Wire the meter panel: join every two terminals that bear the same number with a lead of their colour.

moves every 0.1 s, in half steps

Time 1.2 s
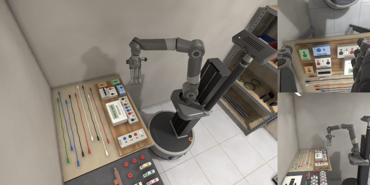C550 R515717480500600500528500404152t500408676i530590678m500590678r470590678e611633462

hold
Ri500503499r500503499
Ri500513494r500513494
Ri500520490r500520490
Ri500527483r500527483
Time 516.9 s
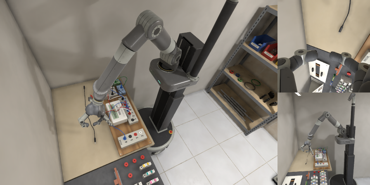C550 R452720359478590461585537538025t500475658i530625657m500523660r470625657e525581419

R469546481478538438500
R476556488484540437500
R489566492489542440500
R500576498493538444500
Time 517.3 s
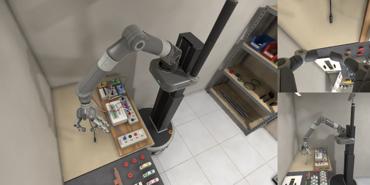C550 R449732357507589454600495505025t500475658i530625657m500523660r470625657e509598417

R514588504496524463500
R523598510499512484500
R527594508499504494500
R523580508
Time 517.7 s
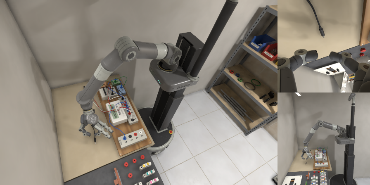C550 R454753358515587452598481497025t500475658i530625657m500523660r470625657e500614416

R513560508
R509542506
R504520501
R502506500
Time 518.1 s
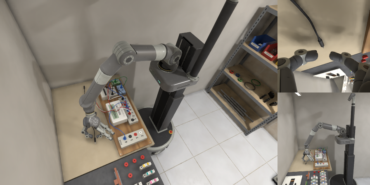C550 R455760359515587452598482497025t500475658i530625657m500523660r470625657e497620415

hold
hold
R500514502502498500500
R500530502
R498534502500498500500
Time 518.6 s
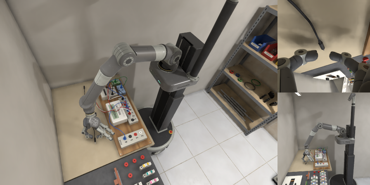C550 R455764359515587453598482498025t500475658i530625657m500523660r470625657e497623415

R500530502
R500522502
R500518500
R500510500
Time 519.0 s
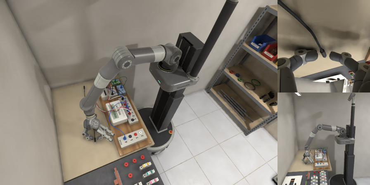C550 R455769359516587453598482499025t500475658i530625657m500523660r470625657e495628415

hold
hold
Rt500504500m500495500
hold
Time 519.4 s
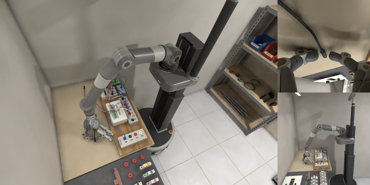C550 R455769359515587453598482499023t500476657i530625657m500522660r470625657e495627415

Rm500495500
Rt500503501m500495500
Rm500495500
Rt500503501m500495500
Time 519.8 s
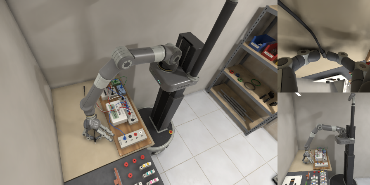C550 R455769360515587453598482499011t500481658i530625657m500515660r470625657e495628415

Rt500503500m500495500
Rt500504500m500495500
Rt500504500m500495500
Rt500500499i500499501m500497498r500499501
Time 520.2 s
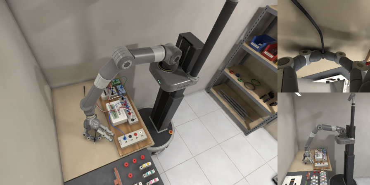C550 R455769360515587453598482499005t500484658i530625657m500511661r470625657e495628415

Rt500501498i500495504m500495496r500495505
Rt500504498i500493506m500492495r500493506
Ri500492506r500493506
Rt500505498i500492506m500492496r500494505
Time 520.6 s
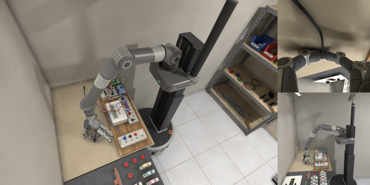C550 R455769360516587453598482499005t500483658i530618662m500511660r470618663e495628415

Rt500506498i500492506m500491496r500493505
Rt500506497i500492506m500490495r500495504
Rt500507497i500492505m500489494r500496503
Ri500492505m500488493r500496502
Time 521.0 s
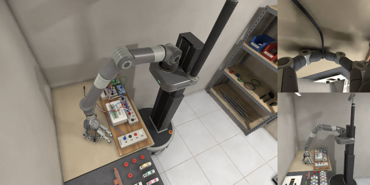C550 R455769360516587453598481498004t500483658i530613666m500511660r470613667e495628415

Rt500508496i500492505m500487493r500498501
Ri500492505m500486492r500497502
R500500500t500509495i500492505r500493504
R498496500
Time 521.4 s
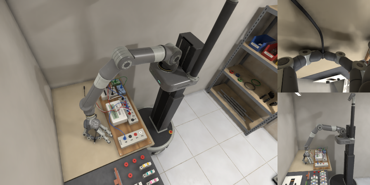C550 R455769360517587453598481498004t500483658i530611667m500511661r470607670e495628415

R498490500i500492505m500486491
R498484498i500492505r500495503
R500480498i500492505r500494503
R500478500t500506497i500492504m500489494
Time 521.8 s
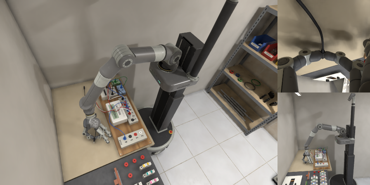C550 R455765359516587453598482499004t500483658i530601674m500511661r470599675e496625415

R500482500t500504498m500493496
R500492500r500497501
Ri500497501
Rr500498501
hold
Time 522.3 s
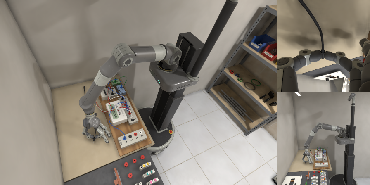C550 R455764359515587453598482499004t500483658i530595676m500511661r470595676e497623415

R496496489t500506496i500502499m500490494r500502499
R491488470t500508495i500502499m500487492r500501499
R484480451t500509495i500501500m500486492
R476474433i500499500r500499500
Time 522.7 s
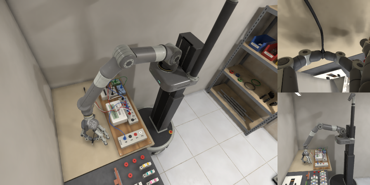C550 R453761353516587453598482499004t500483658i530596675m500511661r470596676e498624412

R473466419
R470458408
R469450406
R472446408500500502500
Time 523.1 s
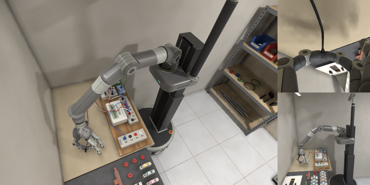C550 R446752334516587454598481499004t500483658i530595676m500511661r470595676e502630405

R478436411t500510494m500485490
R483428418t500509495i500500501m500486491
R496416435
R515408460t500510494m500484490
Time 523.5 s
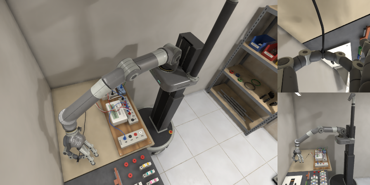C550 R443736316515587454598482499004t500483658i530595676m500511661r470595676e505634401

R532408489t500509495i500499500m500485491r500499501e526412502
R549426522m500486491
R556442539500500502500
R552460543500504510500t500511494m500483490
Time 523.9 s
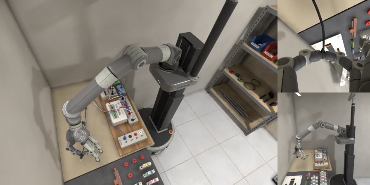C550 R452719318514587453599483498004t500483658i530594676m500511661r470594677e513611402

R546474544499506518500t500512493m500481488r500501500
R546480544500508522500t500515491m500477484
R548480552502508527500t500516490m500475482
R556482558503508531500t500518488m500472479
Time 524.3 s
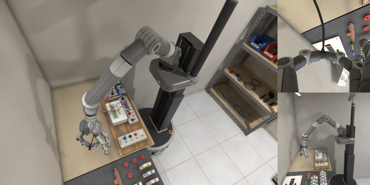C550 R461714327499588452600498493004t500483659i530594676m500511661r470595677e527590407

R561486562507506533500
R562490567511504534500
R564494571515502533500
R567498574521500534500
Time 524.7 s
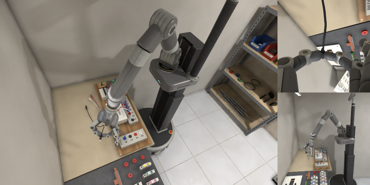C550 R474711341474586457597524490004t500483659i530594676m500510661r470595677e540575416

R564500571524500530500
R552506557522498524500e569482489
R543510545523496518500e557492483
R540510543526498516500e540494490
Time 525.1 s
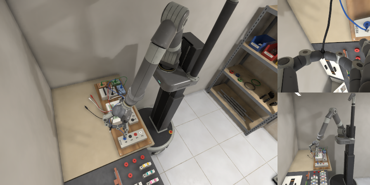C550 R486710356456585470589545497004t500483659i530594676m500510661r470595677e551569418

R541512549530498517500
R546512552536498516500
R549514550544498515500
R549520550551500512500
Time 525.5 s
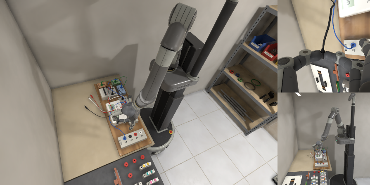C550 R497713369445583493582556515004t500483659i530594676m500510661r470595677e559569416

R549524550558502507500e519534446
R547526548564506504500
R547532546567508501500
R544538541568512495500
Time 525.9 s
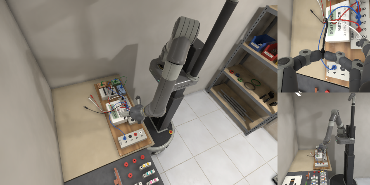C550 R507718382442575532580546537004t500483659i530594676m500510661r470595677e562578403

R538544539569514489500
R534550538565516484500
R534560538559516483500
R532570538552516482500
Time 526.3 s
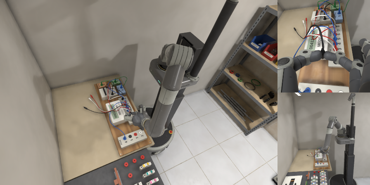C550 R516727392455554571588516544004t500483659i530594676m500510661r470595677e559601384

R527578535537512486500
R518578525515506494500
R512568516502502498500t500516490i500499501m500476484r500499500
R507552509t500515490m500477485
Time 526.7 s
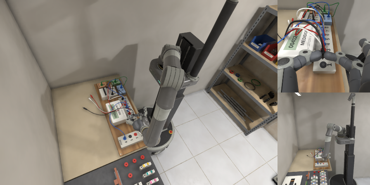C550 R521742398462544582591503541004t500483659i530594676m500510661r470595677e556621376

R501536504t500517489m500475483
R500516500
Rt500515490m500478484r500499500
Rt500511493i500498501m500482489r500497501
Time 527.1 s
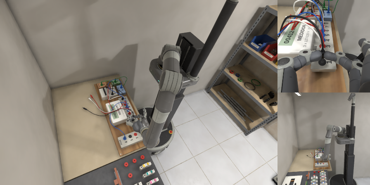C550 R521748398462544581591503541004t500484659i530593677m500511661r470594677e556625375

Rt500509494i500498500m500486491r500498501
R500502498i500500499r500501500
R501508494i500502499
R501510492
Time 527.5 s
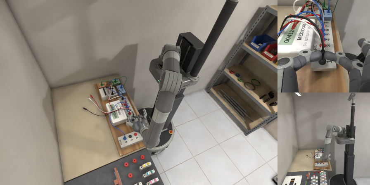C550 R521749398462545581591503541004t500484659i530592677m500511661r470593677e556626375

R501508496
R500506500
R500506502
R500506502
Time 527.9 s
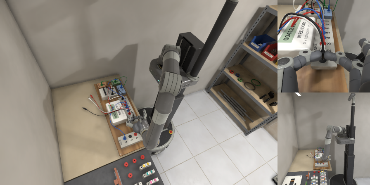C550 R521751397462544581591503541004t500484659i530594677m500511661r470594677e556627374

R498506502
R498504502
R500502502
R500502502
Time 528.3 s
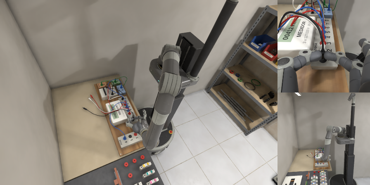C550 R521752398462544581591503541004t500484659i530594677m500511661r470594677e555628374

R500504502
hold
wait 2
R500500500
R500502500
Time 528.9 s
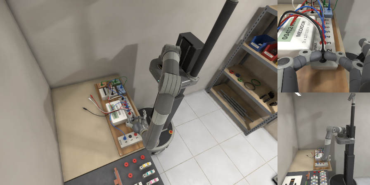C550 R521752398462544581591503541004t500484659i530594677m500511661r470594677e555629374

hold
R500502500
R500504500
hold
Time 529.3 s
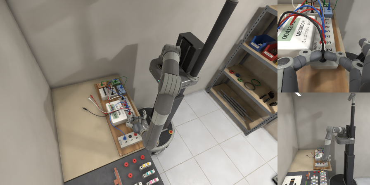C550 R521753398462544581591503541004t500484659i530594677m500511661r470594677e555629374

R500502500t500510494i500501500m500485491r500501499
R500502500t500512493m500482489
R500504500t500513491m500479486
Rt500515490m500477484
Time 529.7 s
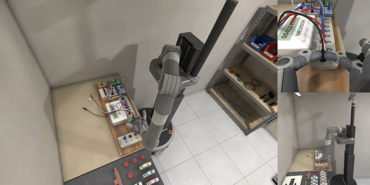C550 R521753398462544581591503541004t500484659i530595677m500511661r470594676e555630374

R500504500t500516489m500475482
R498504500t500518488m500473480
R498504500
R500504500
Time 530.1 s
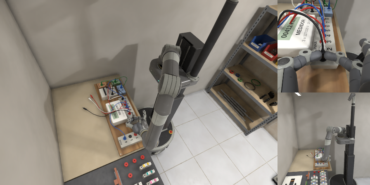C550 R521754398462544581591503541004t500484659i530595677m500511661r470595676e555630374

R500504500
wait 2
Rt500510494m500485491
R500498502t500499500m500499500
R497494504502498498500t500498500m500501500
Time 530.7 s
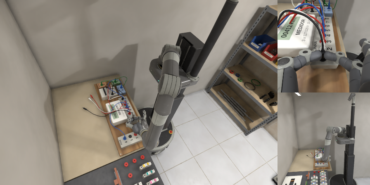C550 R521754398462545581591503541004t500483659i530595677m500510661r470595676e555630374

R495488507504498499500t500497500m500503500
R496484510504498499500t500496500m500505500
R496486510t500494500i500508496m500509500r500509496
R497492506502500498500t500497499i500517491m500507499r500519490
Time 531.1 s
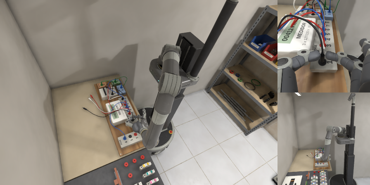C550 R520751399462543582591501542013t500479659i530597676m500516661r470597675e555628374

R500498502i500518489m500504499r500520488
Ri500515490r500516489
Rt500501500i500512491r500512491
Rt500506500i500511491m500496500r500509492
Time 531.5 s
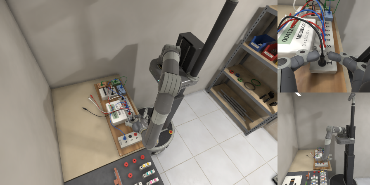C550 R520751400462542582591500542018t500478658i530618663m500519660r470620661e555628374

Rm500495500
Rm500495500
Rt500503500m500495500
Rt500503500m500495500
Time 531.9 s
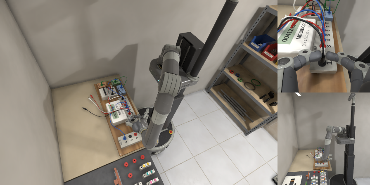C550 R520751400462542582591500542007t500484658i530624657m500514660r470619662e555628374

Rt500504500m500495500
Rt500504500m500495500
Rt500501498m500497498
Rt500505496i500495505m500491495r500502498
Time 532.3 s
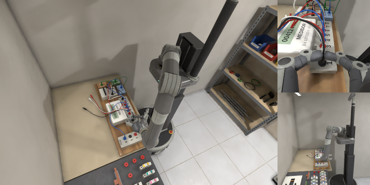C550 R520751400462542582591500542002t500485659i530624657m500511661r470619662e555628374

Rt500508495i500493506m500487492r500498502
Ri500493506m500488494r500495504
Rt500505497i500492506m500493496r500494505
Ri500492506m500494497r500494505
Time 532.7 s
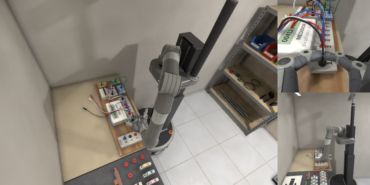C550 R520751400462542582591500542000t500485658i530616664m500509660r470614666e555628374

Ri500492506m500495497r500495504
Ri500492505
R500506500i500493504r500498501
R500512500i500495503
